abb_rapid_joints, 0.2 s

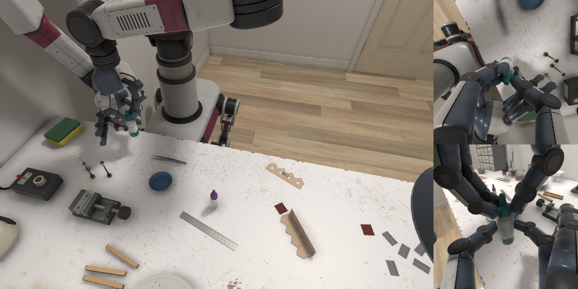R joints 112 -7 14 127 -38 88 65, 451 36 105, 58 79 -21, 81 -59 0, 21, tips 0 -20 144, 23 86 142, 0 18 146, -23 86 142. L joints 107 22 77 112 94 78 65, 452 36 145, 0 0 -100, 92 -40 0, 14, tips 0 17 145, 23 -3 147, 0 -15 146, -23 -80 145. Torso joints 179. Camera 884 408 588, -64 -18 -75, -26 97 -1
T_ROB_R: MoveAbsJ [111.8,-7.2,13.7,127.3,-38.1,88.4,65.5], vmax, fine, tool0;
T_ROB_R: g_MoveTo 20.6;
T_ROB_R: Set_thumb [0.0,-20.2,144.2];
T_ROB_R: Set_index [23.0,85.8,141.9];
T_ROB_R: Set_middle [0.0,18.1,146.2];
T_ROB_R: Set_ring [-23.0,85.8,141.9];
T_ROB_L: MoveAbsJ [107.3,22.4,76.7,112.5,93.6,78.1,65.3], vmax, fine, tool0;
T_ROB_L: g_MoveTo 13.9;
T_ROB_L: Set_thumb [0.0,17.1,144.5];
T_ROB_L: Set_index [23.0,-3.3,146.6];
T_ROB_L: Set_middle [0.0,-14.6,146.0];
T_ROB_L: Set_ring [-23.0,-79.6,144.7];
Set_torso [179.5];

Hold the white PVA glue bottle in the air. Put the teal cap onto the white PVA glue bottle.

T_ROB_R: MoveAbsJ [111.9,-7.2,13.8,127.3,-38.2,88.5,65.5], vmax, fine, tool0;
T_ROB_R: g_MoveTo 6.1;
T_ROB_R: Set_thumb [0.0,-4.6,138.2];
T_ROB_R: Set_index [23.0,85.7,142.0];
T_ROB_R: Set_middle [0.0,-7.0,135.3];
T_ROB_R: Set_ring [-23.0,85.7,142.0];
T_ROB_L: MoveAbsJ [107.2,22.5,76.6,113.0,93.4,78.0,55.2], vmax, fine, tool0;
T_ROB_L: g_MoveTo 0.5;
T_ROB_L: Set_thumb [0.0,8.1,141.5];
T_ROB_L: Set_index [23.0,-0.3,144.6];
T_ROB_L: Set_middle [0.0,-6.6,143.0];
T_ROB_L: Set_ring [-23.0,-79.5,144.7];
